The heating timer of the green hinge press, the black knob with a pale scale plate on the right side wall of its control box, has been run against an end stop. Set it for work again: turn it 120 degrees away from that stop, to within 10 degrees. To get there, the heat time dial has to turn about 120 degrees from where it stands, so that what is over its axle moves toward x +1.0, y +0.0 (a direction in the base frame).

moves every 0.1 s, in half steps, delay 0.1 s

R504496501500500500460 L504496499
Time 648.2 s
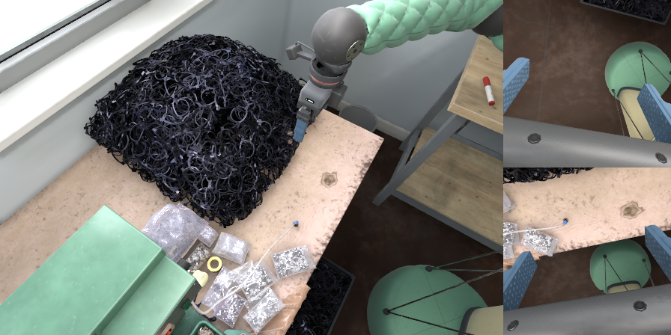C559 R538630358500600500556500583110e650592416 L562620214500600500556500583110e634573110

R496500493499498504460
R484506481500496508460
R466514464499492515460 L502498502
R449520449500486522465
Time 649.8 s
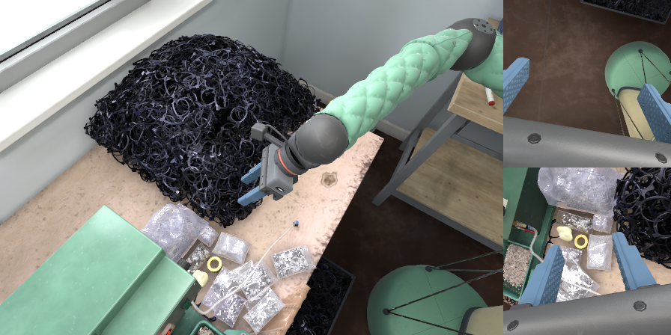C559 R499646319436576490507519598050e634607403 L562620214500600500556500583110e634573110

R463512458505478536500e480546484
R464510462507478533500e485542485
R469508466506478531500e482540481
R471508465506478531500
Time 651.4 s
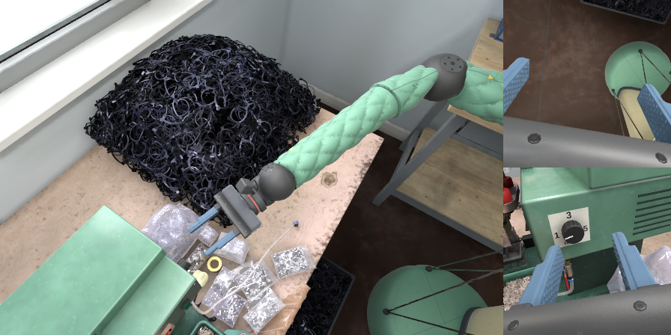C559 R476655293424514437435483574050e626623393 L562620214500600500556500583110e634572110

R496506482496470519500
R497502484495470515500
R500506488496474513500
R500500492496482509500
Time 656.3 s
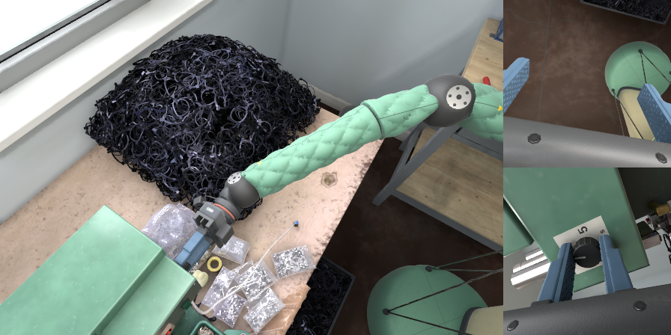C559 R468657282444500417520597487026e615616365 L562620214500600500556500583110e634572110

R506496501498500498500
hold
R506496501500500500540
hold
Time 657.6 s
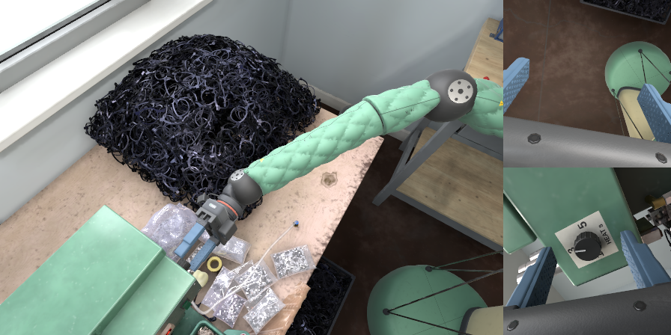C559 R471657285443500418522597486066e616615368 L562620214500600500556500583110e633572110

R542466557500508502500
R542460555500508500500e527474554
R535454544500506500500
R529456533500504500500
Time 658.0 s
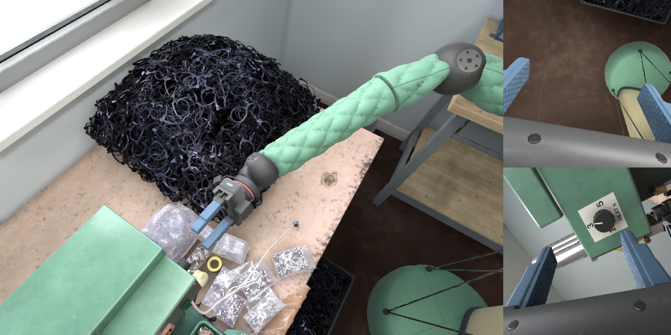C559 R479650296439500421521597484066e623609384 L562620214500600500556500583110e634572110

R518472517
hold
hold
hold
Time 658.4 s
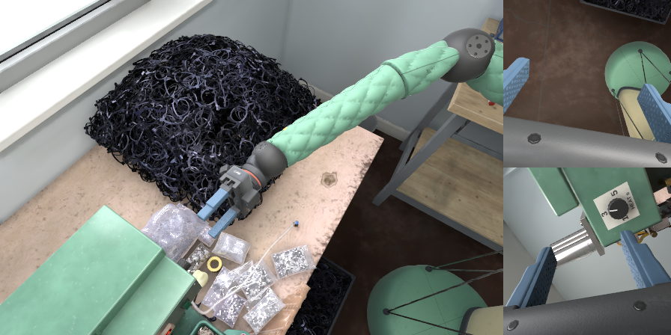C559 R481646299438500422521597484066e627604389 L562620214500600500556500583110e634573110

hold
hold
R504494501
hold
hold
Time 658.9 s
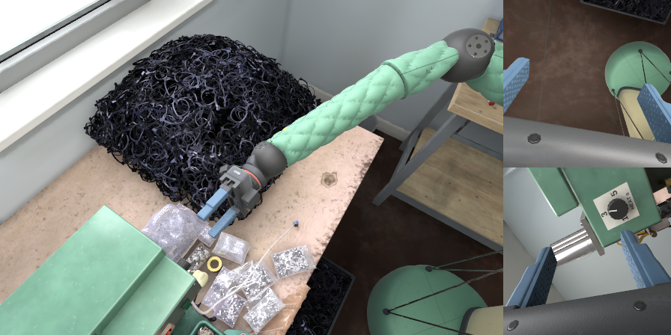C559 R481646300438500422521597484066e627604390 L562620214500600500556500583110e634573110

hold
hold
hold
hold
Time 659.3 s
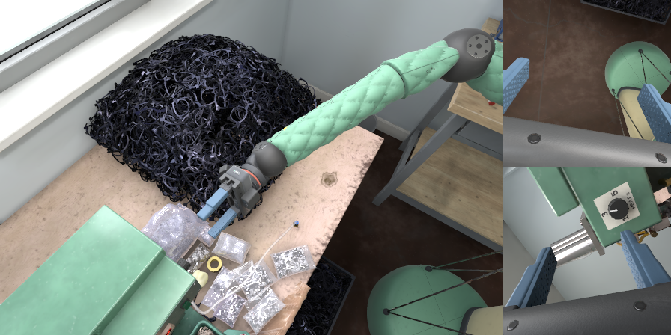C559 R481646299438500422521597484066e627604389 L562620214500600500556500583110e634573110

hold
hold
hold
hold
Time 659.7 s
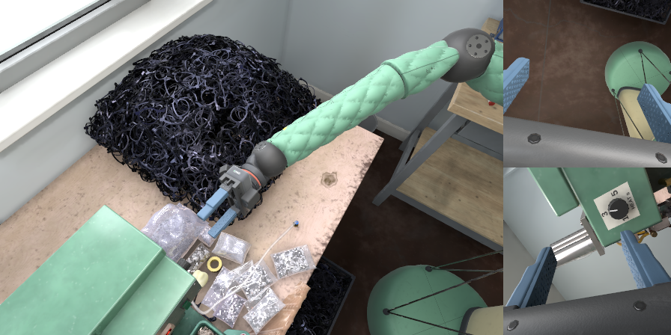C559 R481646299438500422521597484066e627604389 L562620214500600500556500583110e634573110

done
